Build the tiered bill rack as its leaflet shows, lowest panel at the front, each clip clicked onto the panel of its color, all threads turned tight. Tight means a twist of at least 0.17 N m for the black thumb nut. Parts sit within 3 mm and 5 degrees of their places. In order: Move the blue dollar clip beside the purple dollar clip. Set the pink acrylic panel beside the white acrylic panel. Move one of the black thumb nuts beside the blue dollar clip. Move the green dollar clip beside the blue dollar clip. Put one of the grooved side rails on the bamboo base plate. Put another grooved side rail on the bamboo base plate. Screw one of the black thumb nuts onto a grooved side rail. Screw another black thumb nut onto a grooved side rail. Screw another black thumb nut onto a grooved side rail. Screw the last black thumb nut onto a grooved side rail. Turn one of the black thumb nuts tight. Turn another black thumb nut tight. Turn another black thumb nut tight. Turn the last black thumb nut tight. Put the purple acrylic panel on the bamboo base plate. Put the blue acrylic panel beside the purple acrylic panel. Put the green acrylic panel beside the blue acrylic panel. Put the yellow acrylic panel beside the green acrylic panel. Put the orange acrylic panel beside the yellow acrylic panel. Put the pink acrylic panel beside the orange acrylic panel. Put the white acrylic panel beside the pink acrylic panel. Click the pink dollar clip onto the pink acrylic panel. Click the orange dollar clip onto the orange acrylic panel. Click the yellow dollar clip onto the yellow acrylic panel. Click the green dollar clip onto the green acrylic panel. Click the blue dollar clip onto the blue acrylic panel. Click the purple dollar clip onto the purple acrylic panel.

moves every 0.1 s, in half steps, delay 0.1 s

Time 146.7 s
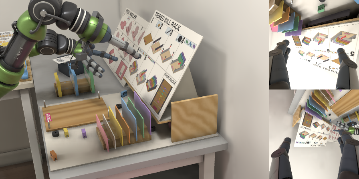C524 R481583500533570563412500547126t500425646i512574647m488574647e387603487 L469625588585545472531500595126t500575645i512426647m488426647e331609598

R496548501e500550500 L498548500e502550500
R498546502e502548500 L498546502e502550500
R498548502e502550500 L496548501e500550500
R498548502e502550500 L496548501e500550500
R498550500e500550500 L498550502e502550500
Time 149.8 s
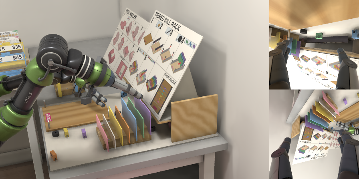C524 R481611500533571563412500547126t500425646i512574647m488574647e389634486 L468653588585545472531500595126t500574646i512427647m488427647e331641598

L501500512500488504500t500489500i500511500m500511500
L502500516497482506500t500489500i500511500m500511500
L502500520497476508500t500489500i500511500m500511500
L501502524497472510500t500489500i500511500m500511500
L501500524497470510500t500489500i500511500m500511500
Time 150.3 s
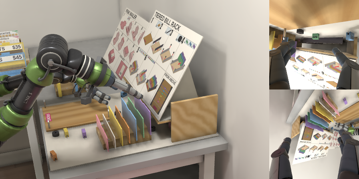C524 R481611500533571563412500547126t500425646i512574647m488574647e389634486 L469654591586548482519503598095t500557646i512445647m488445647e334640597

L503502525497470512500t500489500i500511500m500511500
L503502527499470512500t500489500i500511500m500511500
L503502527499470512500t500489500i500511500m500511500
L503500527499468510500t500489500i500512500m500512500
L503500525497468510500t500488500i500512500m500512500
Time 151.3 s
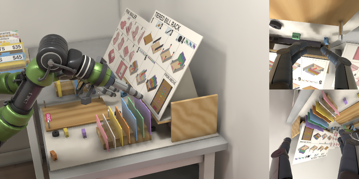C524 R481611500533571563412500547126t500425646i512574647m488574647e389634486 L471655603576562518473506596031t500524645i512476646m488476646e351636593

L503500527497470510500t500481494i500515496m500515496
L503500527497470510500t500496499i500504499m500504499
L505502527497470512500t500506502i500497501m500497501
L507504525497474510500i500492503m500492503
L507506523497478508500
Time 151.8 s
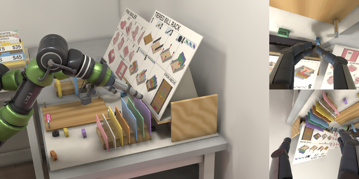C524 R481611500533570563412500547126t500425646i512574647m488574647e388634486 L472656609567567531453505588016t500516643i512483645m488483645e359633592

L508508519499484506500
L506510515500490504500
L507508511
L503506506
hold
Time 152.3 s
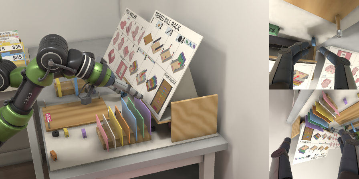C524 R481611500533570563412500547126t500425646i512574647m488574647e388634486 L474658613560571538443504582028t500523645i512478647m488478647e366630592

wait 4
L500498502
hold
hold
hold
L503504504500498500500
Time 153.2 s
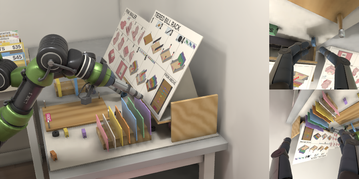C524 R481611500533570563412500547126t500425646i512574647m488574647e388634486 L474658613560571538443504582028t500523645i512478647m488478647e366630592

L507508507
L515516510
L519520512
L519522512
L517520512
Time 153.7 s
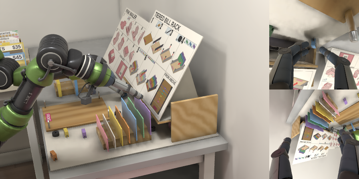C524 R481611500533571563412500547126t500425646i512574647m488574647e388634486 L478662615559571539443503582028t500523645i512478647m488478647e370628592

L513516510
L507512509
hold
hold
L500500502
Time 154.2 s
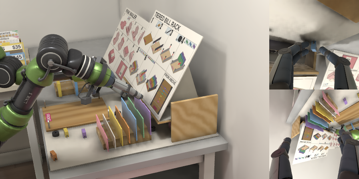C524 R481611500533570563412500547126t500425646i512574647m488574647e388634486 L480664616559571539443504582028t500523645i512478647m488478647e371627592

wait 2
Lt500497500i500504500m500505500
L498500502t500496500i500505500
Lt500496500m500505500
Lt500496500i500505500m500506500
Lt500496501i500506500m500505500
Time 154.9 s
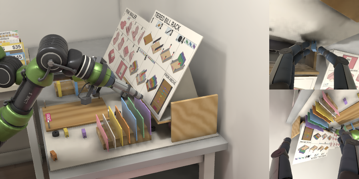C524 R481611500533570563412500547126t500425646i512574647m488574647e388634486 L480664616559571538443504582021t500520645i512480647m488482647e371627592

Lt500496501m500506500
Lt500495500i500507499m500506500
Lt500494500i500508499m500506500
Lt500494500m500506500
Lt500499499i500507499m500501499
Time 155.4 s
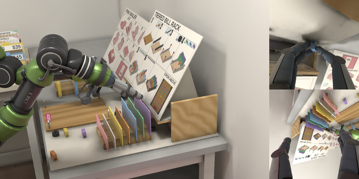C524 R481611500533570563412500547126t500425646i512574647m488574647e388634486 L480664616560571538443504582010t500513646i512484648m488489648e371627592

Lt500498499i500503499m500503499
Lt500491496i500508497m500508496
Lt500483493i500513495m500513495
Lt500479490i500517493m500517493
L496500501m500517492
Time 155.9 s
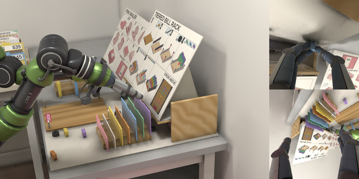C524 R481611500533570563412500547126t500425646i512574647m488574647e388634486 L480664616560571538443504582007t500512645i512485647m488490647e371627592

L492496499
L485488494t500482491
L472470484t500484492i500513494m500515493
L459452473t500487495i500510496m500513495
L447440457500504500500
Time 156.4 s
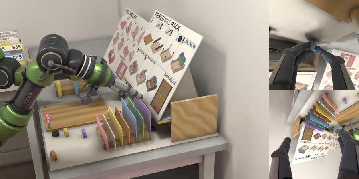C524 R481612500533571563412500547126t500425646i512574647m488574647e388634486 L477662615559571539443504582006t500511645i512486647m488490647e370628592

L439438438500512500500t500486494i500511496m500514494
L438448418500524500500t500484492i500513495m500515493
L440460398500534500500t500482491i500514494m500517492
L446474385500544500500i500515494
L451482375500550500500t500482491m500518492
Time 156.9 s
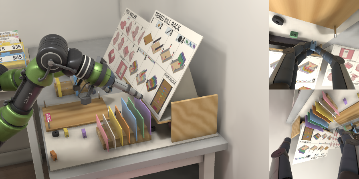C524 R481611500533570563412500547126t500425646i512574647m488574647e388634486 L465650597564571529456504590006t500511645i512486647m488490647e358633589

L453488371498554500500
L455490370498554500500t500486494i500513495m500514494
L455492370498554500500t500485493i500514494m500515493
L455492370498554500500t500484492
L456492368498556500500t500486493m500514493
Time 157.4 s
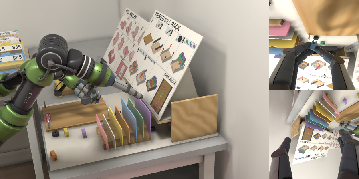C524 R481611500533570563412500547126t500425646i512574647m488574647e389634486 L454648565570571498498504600003t500510644i512487647m488492647e344638587

L457488370498556500500t500484492m500515492
L456490370498556500500i500515493
L457490370498554500500
L459496374498552500500i500515494
L462504384498548500500
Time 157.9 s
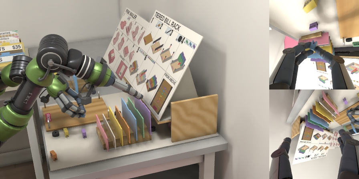C524 R481611500533571563412500547126t500425646i512574647m488574647e389634486 L445646536564571470538505592003t500509644i512487646m488492647e340638585

L469522408498540500500
L476540433498530500500
L485556462498518500500
L492560483t500490496i500511496m500512495
L495552495
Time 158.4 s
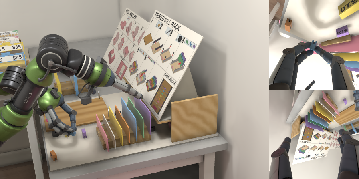C524 R481611500533571563412500547126t500425646i512574647m488574647e389634486 L441655521556571457557505582003t500510644i512487647m488492647e338639586

L498538500
L498522502
L498512502
L498504502
hold
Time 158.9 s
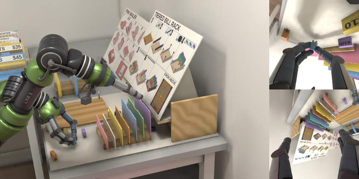C524 R481611500533570563412500547126t500425646i512574647m488574647e389634486 L441661521556571456557506582004t500510645i512487647m488492647e336639587

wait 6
L498500502496500500500
L500500502492500499500
L500502504484500500500
L499504506478500499500
L499506506472500501500
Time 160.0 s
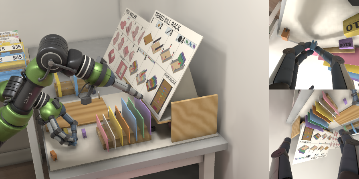C524 R481611500533570563412500547126t500425646i512574647m488574647e389634486 L441661521556568452557511582004t500510645i512487647m488492647e336639588

L500506504472500501500
L500506504474500499500
L500508504478500499500
L500508502
L500510502
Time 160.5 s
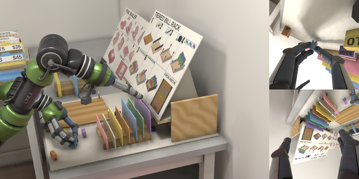C524 R481611500533570563412500547126t500425646i512574647m488574647e389634486 L441663521556557440557526578004t500510645i512487647m488492647e332640592

L498510502498500500500
L498508502
hold
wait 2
Lt500493497i500508497m500509496
Lt500497499i500503499m500503499
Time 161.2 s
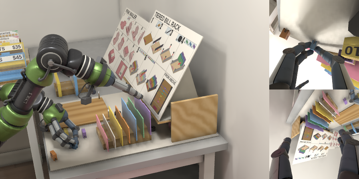C524 R481611500533570563412500547126t500425646i512574647m488574647e389634486 L441664521556557439557527578004t500510645i512487647m488492647e331640592

Lt500501500i500499500m500499500
Lt500502500i500498500m500498500
Lt500503500i500497500m500496500
Lt500504500i500496500m500495500
Lt500511501i500490500m500484500
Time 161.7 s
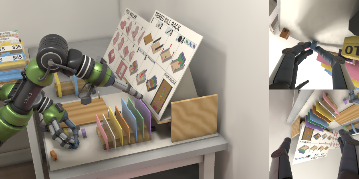C524 R481611500533570563412500547126t500425646i512574647m488574647e389634486 L441664521556557439557527578009t500513645i512484647m488490647e331640592

Lm500487500
Li500496500m500491500
Lt500504500
hold
L493492505
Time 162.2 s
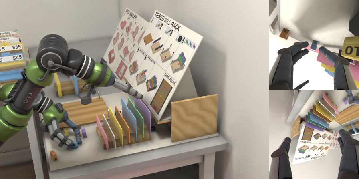C524 R481611500533570563412500547126t500425646i512574647m488574647e389634486 L441664521556557439557527578029t500523646i512477647m488477647e331640592

L489484511
L479466522
L474450533500502500500
L473440553504510500500
L483442570510520501500
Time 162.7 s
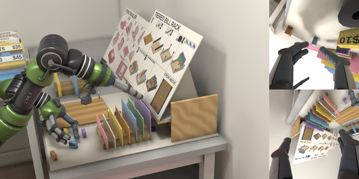C524 R481611500533570563412500547126t500425646i512574647m488574647e389634486 L438658525555557439557527577030t500524646i512477647m488477647e328641595

L503454589516532504500
L524472600522544505500
L545488608526556505500
L555498613530562506500
L559502612532564506500
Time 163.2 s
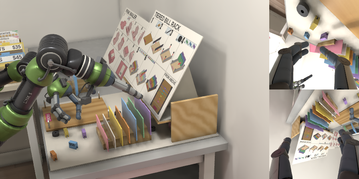C524 R481611500533570563412500547126t500425646i512574647m488574647e389634486 L440651543537566435574521563030t500524646i512477647m488477647e330641596

L558506604532562506500
L553516577526552505500
L545528546520542504500
L531540510514526502500
L522544485508514501500
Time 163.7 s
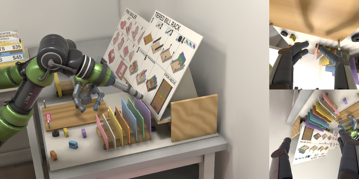C524 R481612500533571563412500547126t500425646i512574647m488574647e389634486 L452655562506580440594515530030t500524646i512477647m488477647e351637597

L514540471
L509528473
L504518482
L501510490
L499508496500500500500
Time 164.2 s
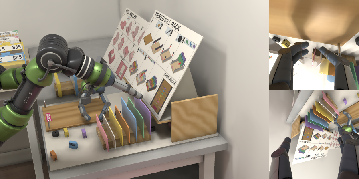C524 R481611500533570563412500547126t500425646i512574647m488574647e388634486 L456662558503582442596515525029t500523645i512477647m488477647e354635596

hold
hold
L498502502t500501500
hold
Lt500501500
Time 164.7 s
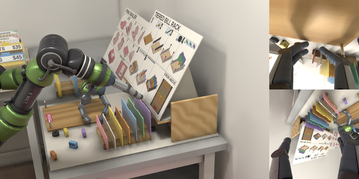C524 R481611500533571563412500547126t500425646i512574647m488574647e389634486 L456663557503582443596514525030t500524646i512477647m488477647e354635595

Lt500501500
hold
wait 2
L498498498
L501498494
L503498488
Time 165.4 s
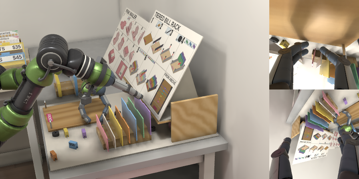C524 R481611500533570563412500547126t500425646i512574647m488574647e389634486 L456663557502582442596515525031t500525646i512477647m488477647e354635595

L504498482t500499500
L504498480
L505498478
L506498481
L506498481
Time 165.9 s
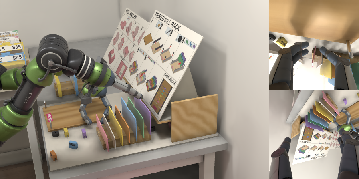C524 R481611500533570563412500547126t500425646i512574647m488574647e388634486 L458663553502582442596515525030t500524646i512477647m488477647e356635594

L506498481
L504498480
L502498482
L501498488
L501498494
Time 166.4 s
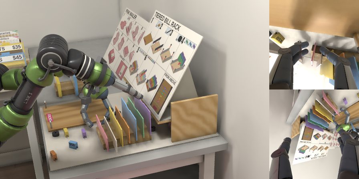C524 R481611500533570563412500547126t500425646i512574647m488574647e388634486 L459663549502582442596515525030t500524646i512477647m488477647e358634593

hold
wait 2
Lt500495500i500506500m500506500
hold
Lt500495500
Lt500495500i500506500m500506500
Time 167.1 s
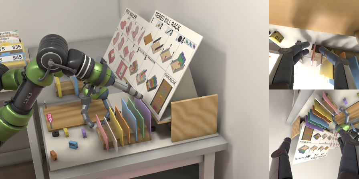C524 R481611500533570563412500547126t500425646i512574647m488574647e388634486 L459663548502582442596515525021t500520646i512482647m488481647e358634592

Lt500495500i500506500m500506500
Lt500495500i500506500m500506500
Lt500495500i500506500m500506500
Lt500495500i500506500m500506500
Lt500495500i500506500m500506500
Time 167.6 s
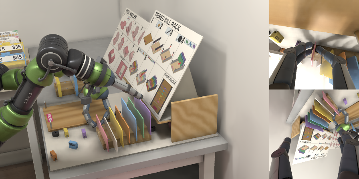C524 R481611500533570563412500547126t500425646i512574647m488574647e388634486 L459663548502582442596515525008t500514646i512488647m488488647e358634592

Lt500495500i500506500m500506500
L498498504t500495500m500502499
L497498508t500494497i500505497m500507497
L494496515t500483491i500513493m500516492
L491492525t500474483i500522487m500524487
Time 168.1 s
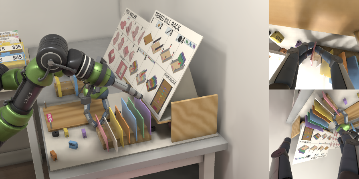C524 R481611500533570563412500547126t500425646i512574647m488574647e388634486 L459663549502582442596515525000t500509646i512494647m488492647e358634593

L488490531t500472481i500524486m500524486
L488490535t500473482m500525486
L485492540
L484494550t500474483
L481496558
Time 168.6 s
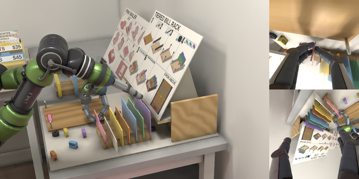C524 R481611500533570563412500547126t500425646i512574647m488574647e388634486 L457661555502582442596515525000t500507644i512494646m488493647e356635595

L478496564
L478498566
L480498566
L478498566
L478498566
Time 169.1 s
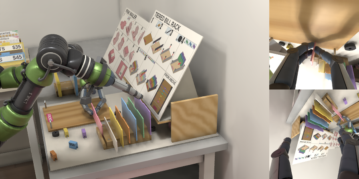C524 R481611500533570563412500547126t500425646i512574647m488574647e388634486 L453661570503582442596515525000t500507644i512494646m488493647e351637599

L478498564
L480496564
L481492558
L484484550
L487478537
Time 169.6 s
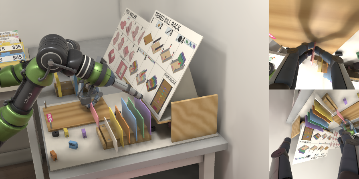C524 R481611500533570563412500547126t500425646i512574647m488574647e388634486 L449660584503582442596515525000t500507644i512494646m488493647e348637603

L491478523
L494482513
hold
hold
hold
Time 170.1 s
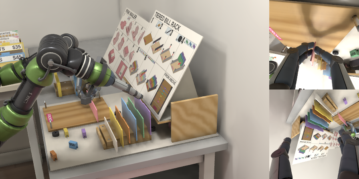C524 R481611500533571563412500547126t500425646i512574647m488574647e388634486 L447657588502582442596515525000t500507644i512494646m488493647e348637603

L498488500
L498472500
L494450499500492500500
L488432499498482500500
L477418493498462500500
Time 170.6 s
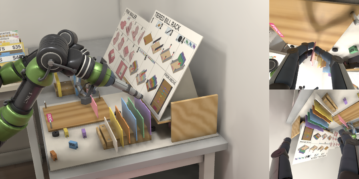C524 R481611500533571563412500547126t500425646i512574647m488574647e388634486 L447651588504582443595515527000t500507644i512494646m488493647e349637603

L465416488496446498500
L452428480496426498500
L447446475496414498500
L455468476494406497500
L474486481495404495500
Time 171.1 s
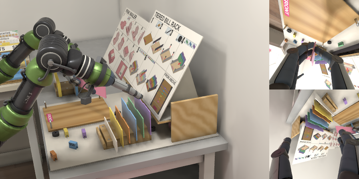C524 R481611500533570563412500547126t500425646i512574647m488574647e388634486 L439636584532580450571514569000t500507644i512494646m488493647e341639600

L501510488495406495500
L523532495497408496500
L538562501496414498500
L542584503496422498500
L536598504498434498500
